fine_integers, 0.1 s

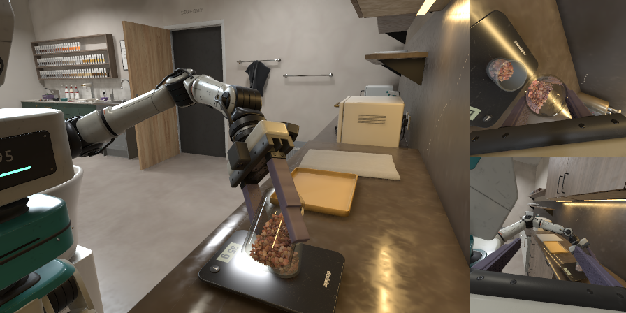R 263 -92 335, 35 93 -7, 93 -35 -1, 128. L 665 80 113, 49 -56 -66, 63 -29 72, 64. Camera 766 -261 339, -43 86 -28, 90 44 -2
26285,-9176,33547,-15351,-10472,-14199,12800,66521,7955,11278,20200,11131,2247,6409

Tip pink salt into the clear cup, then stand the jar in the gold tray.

26254,-9171,33563,-15347,-10472,-14200,12800,66597,10036,12660,21575,10864,3188,5805
